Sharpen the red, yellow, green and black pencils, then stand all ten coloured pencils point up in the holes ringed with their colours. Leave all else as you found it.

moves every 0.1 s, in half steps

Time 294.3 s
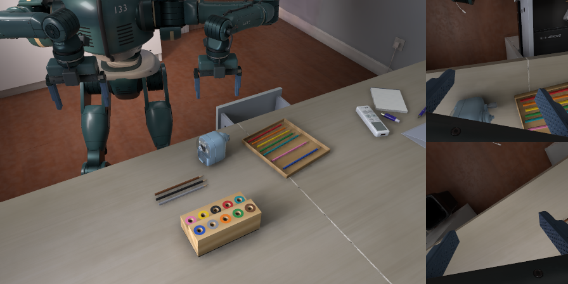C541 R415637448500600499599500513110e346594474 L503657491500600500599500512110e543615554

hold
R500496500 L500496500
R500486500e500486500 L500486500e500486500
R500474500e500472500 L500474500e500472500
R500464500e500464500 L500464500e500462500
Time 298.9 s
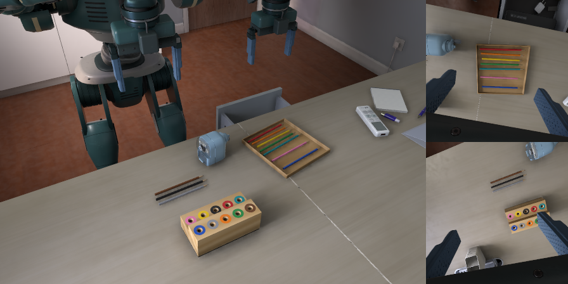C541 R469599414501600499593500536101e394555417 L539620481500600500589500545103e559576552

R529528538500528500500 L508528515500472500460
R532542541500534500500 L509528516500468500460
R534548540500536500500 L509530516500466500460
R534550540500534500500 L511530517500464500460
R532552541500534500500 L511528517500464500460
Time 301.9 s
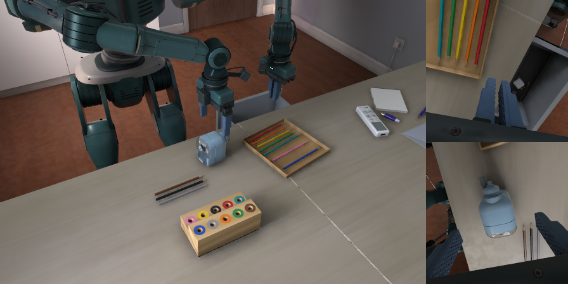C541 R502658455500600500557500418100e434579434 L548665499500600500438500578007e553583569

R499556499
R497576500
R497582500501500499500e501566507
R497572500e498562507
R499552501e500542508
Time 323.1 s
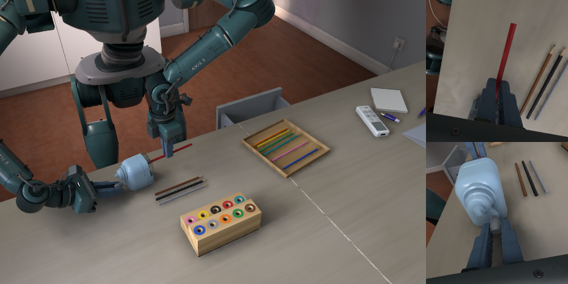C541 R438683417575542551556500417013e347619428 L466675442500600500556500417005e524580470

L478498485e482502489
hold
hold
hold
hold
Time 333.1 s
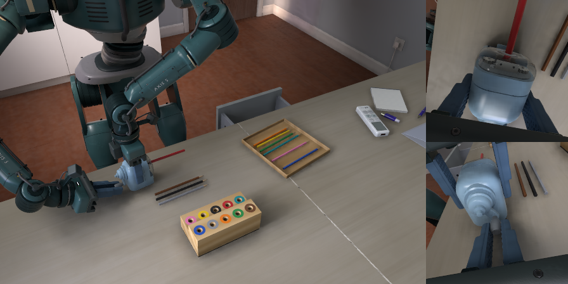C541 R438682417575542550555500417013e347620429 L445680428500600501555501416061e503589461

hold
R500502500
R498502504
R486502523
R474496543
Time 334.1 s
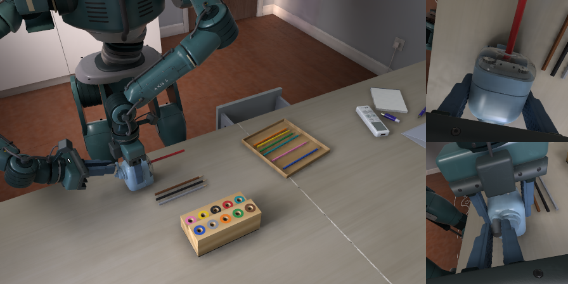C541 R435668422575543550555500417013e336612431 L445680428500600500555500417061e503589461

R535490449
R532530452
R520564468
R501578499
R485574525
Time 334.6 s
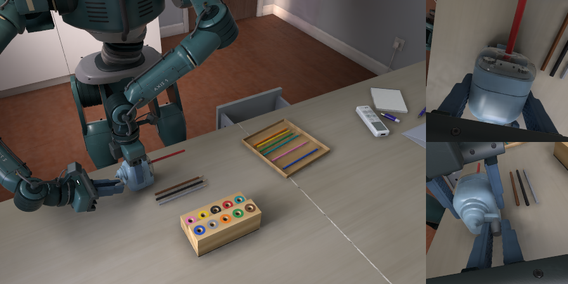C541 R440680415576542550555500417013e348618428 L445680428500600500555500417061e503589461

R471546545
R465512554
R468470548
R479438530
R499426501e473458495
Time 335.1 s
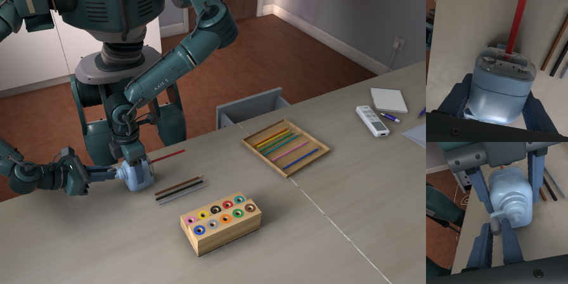C541 R433674425575543550555500417013e337615433 L445680428500600500555500417061e503589461

R512430478e496466484
R527458459
R535490449
R530530453
R521564467
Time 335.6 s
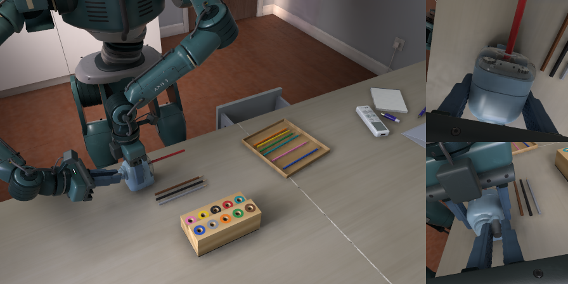C541 R440671414575542551556500417013e344614428 L445680428500600500556501417061e503589461

R501578499
R485574525
R471546545
R465512554
R468472548
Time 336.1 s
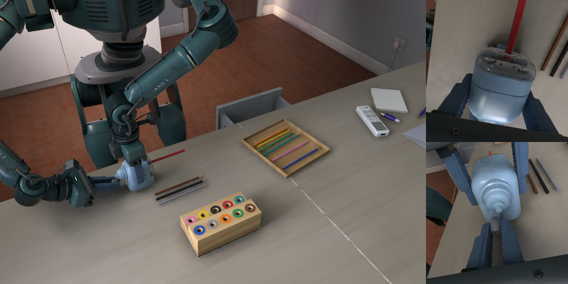C541 R434682423576542550555500417013e343620432 L445680428500600500555500417061e503589461

R477442532e450456505
R497426503
R512430478
R527456459
R535488449
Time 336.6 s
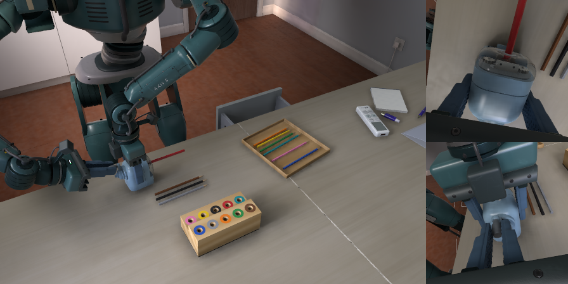C541 R437667419575542551556500417013e338611430 L445680428500600500556500417061e503589461

R530530453
R520562468
R501576499
R485574525
R471546545
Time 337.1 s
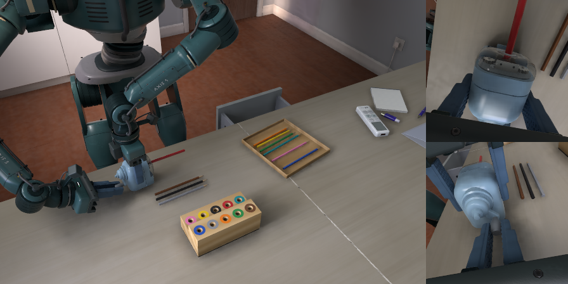C541 R438683417576542550555500417013e347620429 L445680428500600501555501417061e503589461

R466510552e455488519
R470470547e447466513
R479440530
R497428503
R514430477
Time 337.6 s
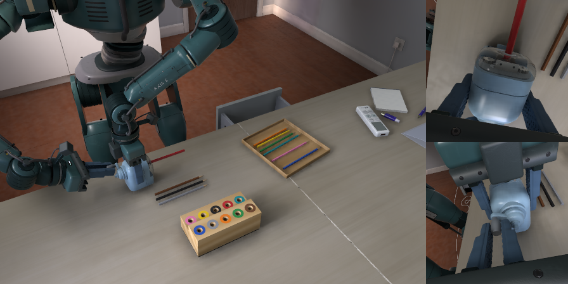C541 R434671424575543550555500417013e336613432 L445680428500600500555500416061e503589461

R527456459
R533488451
R530530453
R521562467
R503576497
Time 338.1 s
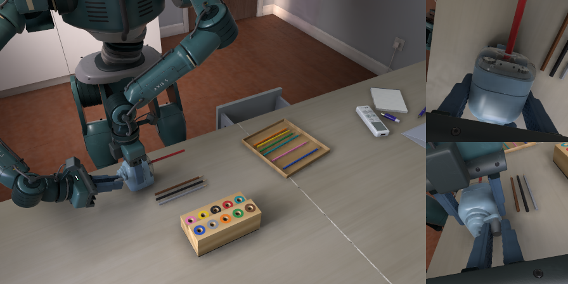C541 R440675414576542550555500417013e346617428 L445680428500600500555500417061e503589461

R485574525
R470546547
R463510555e454488518
R470470547
R479440530
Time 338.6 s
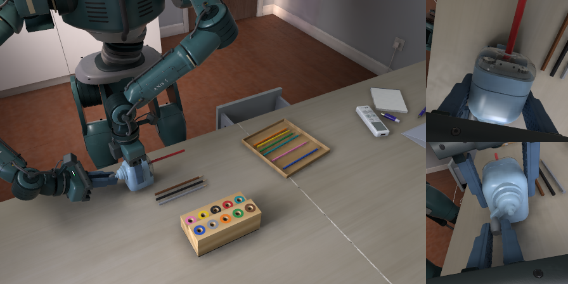C541 R433679425576542550555500417013e339617432 L445680428500600500555500417061e503589461

R497426503
R514430477
R527458459
R533490451
R530530453
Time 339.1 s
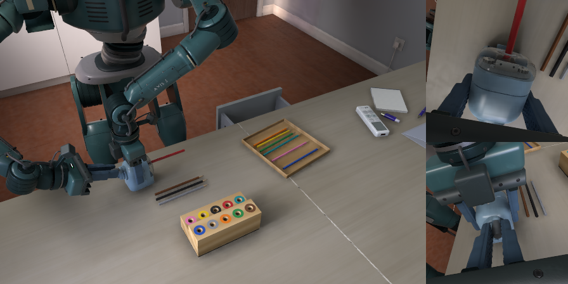C541 R439668417575542551556500417013e341613429 L445680428500600501556501417061e503589461

R520562468
R501574499
R486568523
R485544525e498508507
hold
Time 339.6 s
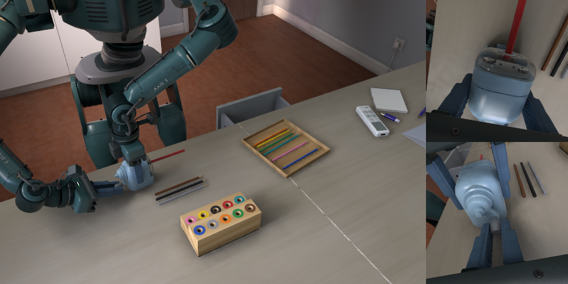C541 R438682417576542550555500417013e347620429 L445680428500600501555501416061e503589461

L501504499
L501500499499500499512
R500502500
hold
hold
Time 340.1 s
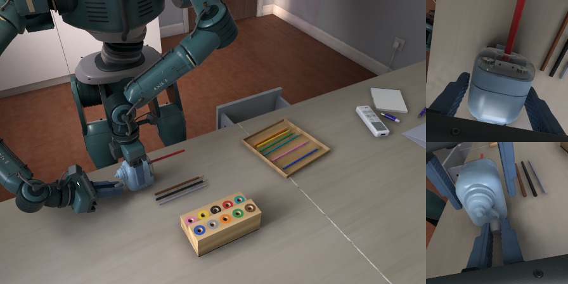C541 R438682417575542550556500417013e347620429 L445680428500600500555500417073e503589461

L503500503
L516496512499500501500
L534492523
L545486529498500504500e552474515
L549482533
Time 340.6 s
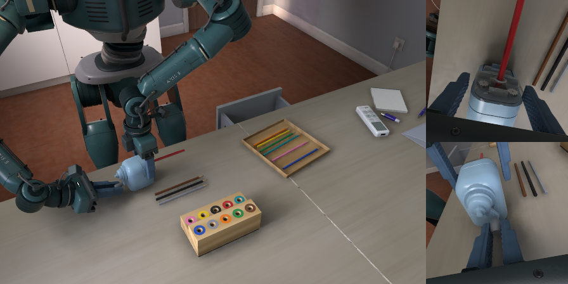C541 R438682417575542550556500417013e347620429 L453677433499600499555500417073e510586463

L544486530500500503500
L536494524500500503500
L519498512
hold
hold
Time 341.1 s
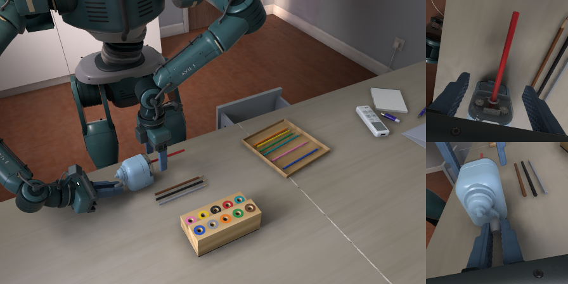C541 R438683417575542550555500417013e347620429 L460676437497600498555500417073e519582467

L499500501500500500460
L500500500500500500460
L500500500500500500460
L500500500500500500460
L500500500500500500460
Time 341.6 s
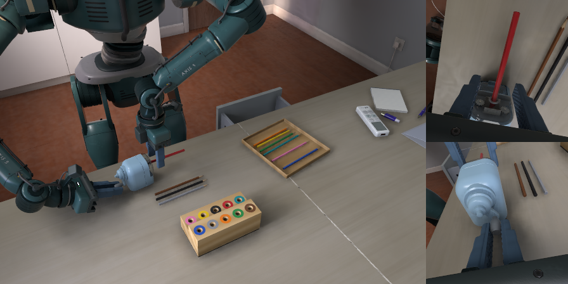C541 R438683417575542550556500417013e347620429 L460675437497600498555500417041e519582467

L500500500500500500460
L500500500500500500464
hold
hold
hold
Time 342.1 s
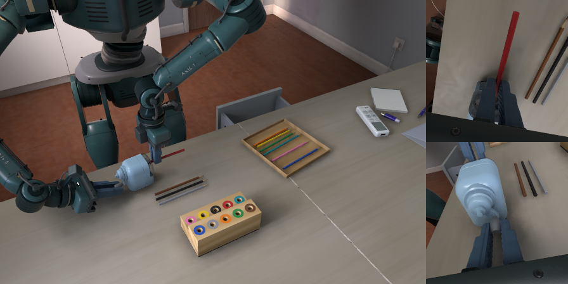C541 R438683417575542550556500417013e347620429 L460675437497600498555500417006e519582467

hold
hold
hold
hold
L515500511502500496500
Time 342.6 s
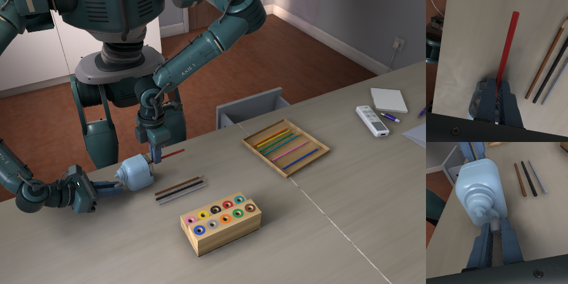C541 R438683417575542551556500417013e347620429 L460675437497600498555500417006e519582467

L532498520505500493500
L544498528
L551500532e537482523
L552502536e541484527
L549500533500498500500e545486532
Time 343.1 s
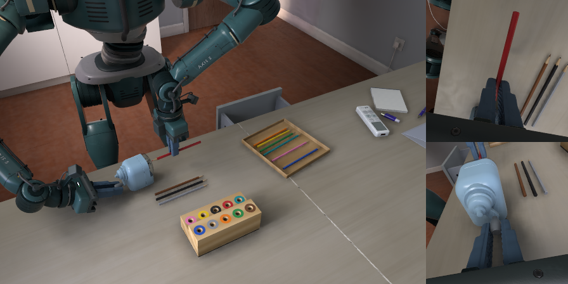C541 R438683417575542551556500417013e347620429 L473675446500600500555500417006e528579472

L546496526500490500500
L539494516500482500500
L536496507501474499500
L533500500501466499500
L531502496500464500500
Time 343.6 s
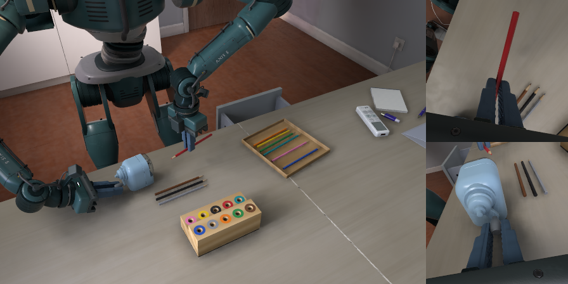C541 R438683417575542550556500417013e347620429 L483675449500600500573500432006e536577479

L530504494500464500500
L529504493500462500500
L529506493500462500500e511500512
L530508491500464500500
L529508490500464500500
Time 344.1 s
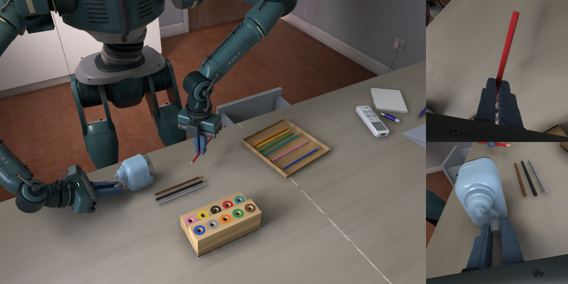C541 R438683417575542550555500417013e347620429 L491676446500600500592500462006e540578483

L529508490500462500500
Re501500501 L526510490497464500500e518526519
L526512490497464500500e515532519
L527514491500462500500
L526516490500462500500
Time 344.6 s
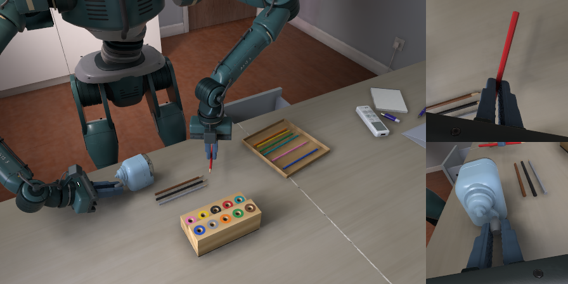C541 R438683417575542550556500417013e348619429 L499679444500600500600500498006e544584488

L523518490500464500500
L522518491500466500500
L517518492499470499500
L512522495499482499500
L507526496
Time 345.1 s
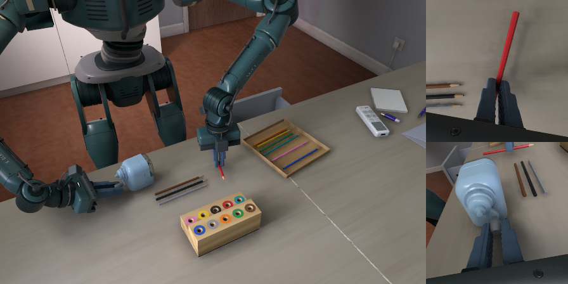C541 R438683417575542550555500417013e348620429 L503685442501600500597499523006e544588489

L504526499
L503522500500500500510e496510496
L500514500e496500493
L500504500e499498496
hold
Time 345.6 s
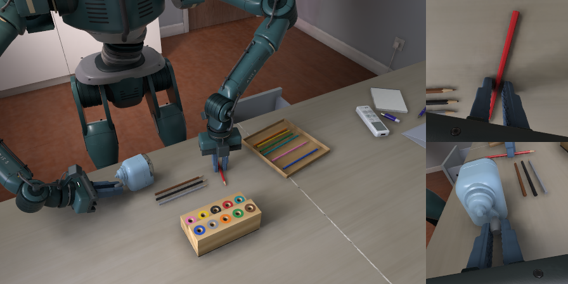C541 R438683417575542550555500417013e347620429 L504689442501600500597499523016e544590488

hold
hold
L497488500
L499474501500498500493
L498472510500490500500
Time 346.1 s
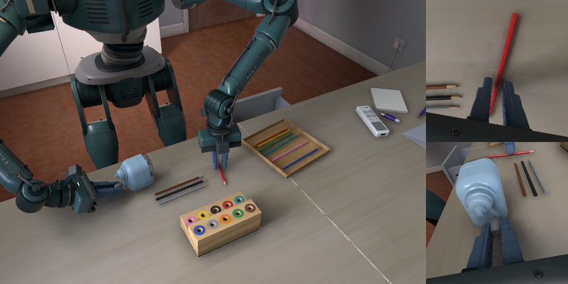C541 R438683417575542550556500417013e347621429 L504685442501600500597499525011e544588488

L499480523499482501500
L506482530499474501500
L511480533500466500500
L516480532500464500500
L521482532500464500500
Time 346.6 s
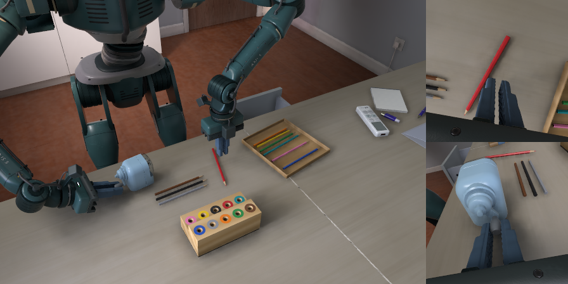C541 R438683417575542550556500417013e347620429 L507680450500600499586500551007e550585496

L524482532501464501500e520482533
L524482529501464501500e517482533
L526484528500464500500e518490538
L528486528500464500500e518494540
L530486530500464500500
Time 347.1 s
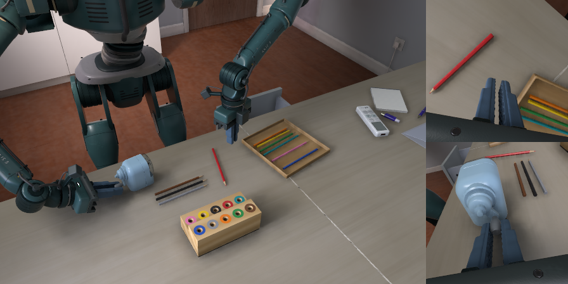C541 R438683417575542550555500417013e347620429 L514675459500600500563500578007e555582507

L528486528500464500500
L530486527500466500500
L531486526500466500500
L530486527500464500500
L531488526501464499500
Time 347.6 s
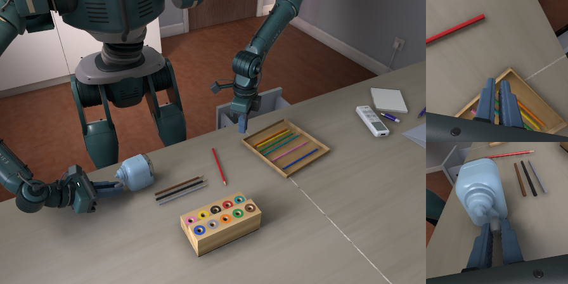C541 R438683417575542550555500417013e347620429 L522671466500600500533500595007e559581520

L531488526501464499500
L531488526500464500500
L534488526500464500500
L534488526500464500500e502494544
L531490526500464500500
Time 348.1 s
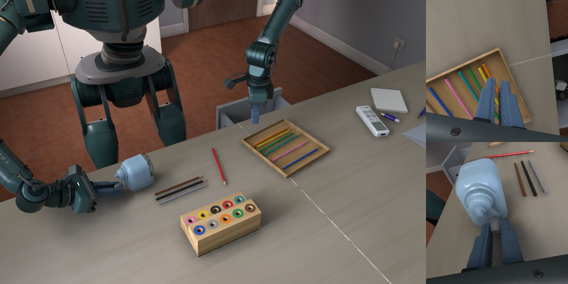C541 R438683417575542550555500417013e347620429 L532667473500600500498500600007e561580533

L530490524500464500500
L533490524500466500500e499510547
L534490526500464500500
L534492526500464500500
L534492523500464500500
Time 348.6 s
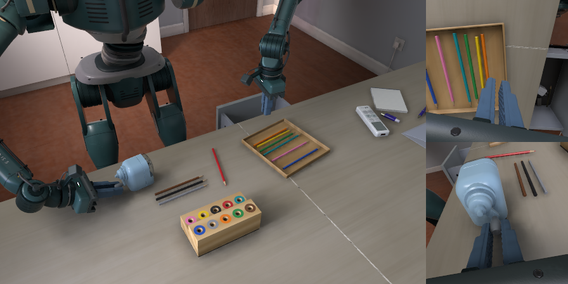C541 R438683417575542550555500417013e347620429 L541665480500600500464500593007e560582546

L534494523500464500500
L533496521500466500500
L527504518500474500500
L521510514501482499500
L510508508501490499500
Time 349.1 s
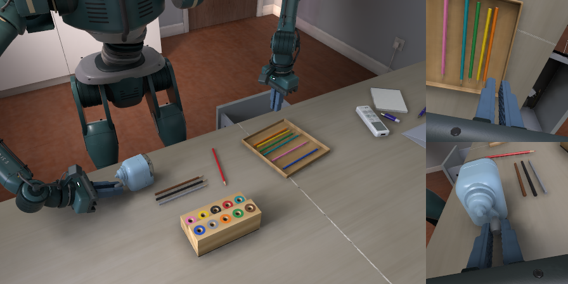C541 R438683417575542550555500417013e347620429 L548665485500600500442500581007e558582554

hold
L500500500
hold
L500504497500500500493
L501522486
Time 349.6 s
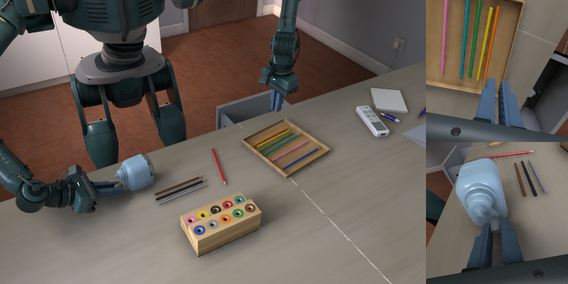C541 R438683417575542550555500417013e347620429 L548666484500600500441500581002e559583553

L501544472
L502558458
L502562452
L500556462
L500544479
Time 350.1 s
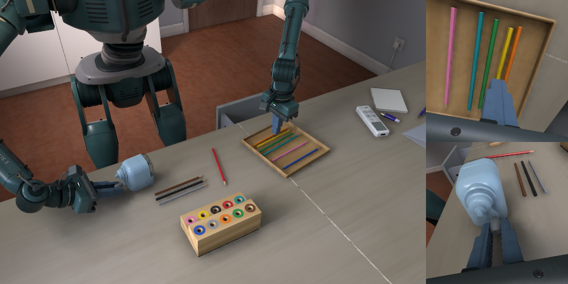C541 R438683417575542550556500417013e347620429 L548682474500600501441499581000e560586536

L500530492
L500520497e499502487
L500514500e499500490
L500512500e500500497
Le500504500
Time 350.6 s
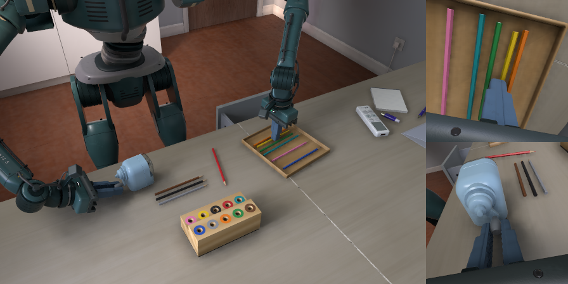C541 R438683417575542550555500417013e347620429 L548686473500600500441500581000e560587532

L500506500
hold
hold
L501504501
hold
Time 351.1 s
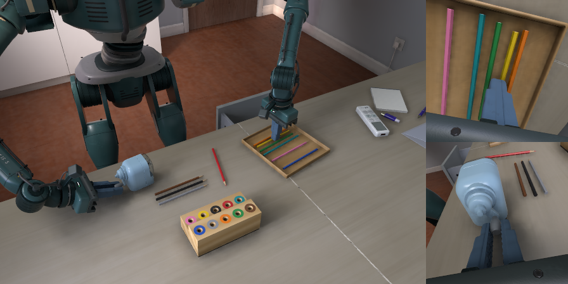C541 R438683417575542550555500417013e347620429 L548686473500600500441500581000e560587533

L503502497
L505502493
L508502490
L506502492
L504502496
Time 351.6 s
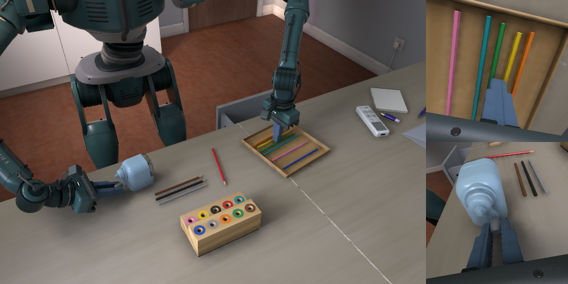C541 R438683417575542550556500417013e347620429 L550686471500600500441500581000e560587531

hold
L501496499
L501488501500500500510
L505474509500500500508
L508464517
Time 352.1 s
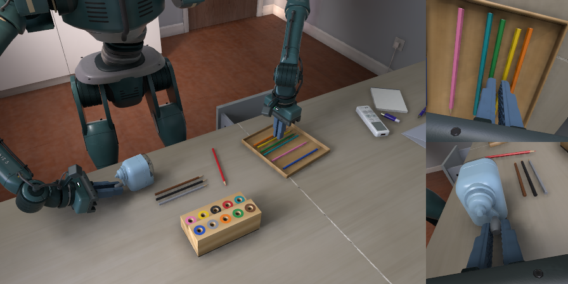C541 R438683417575542550556500417013e347620429 L551682473500600500441500581006e560586534

L509462522
L509468519
L505482512
L503494503
hold
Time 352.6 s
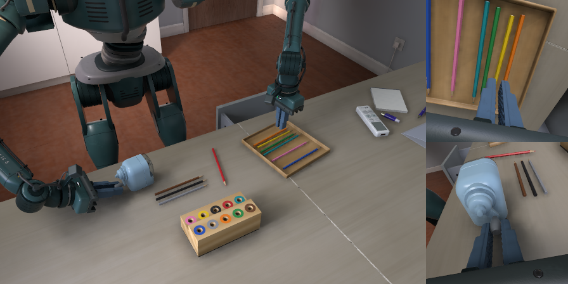C541 R438683417575542550555500417013e347620429 L552676476500600500441500581006e560584541

hold
L485522489
L473542482499502499500e501508456
L478544485
L492536494
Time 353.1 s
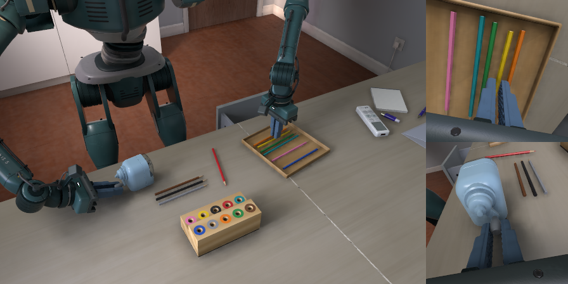C541 R438683417575542550556500417013e347620429 L548684473501600500442500582006e560586534

L499530501
L500524500
L500514500
hold
hold
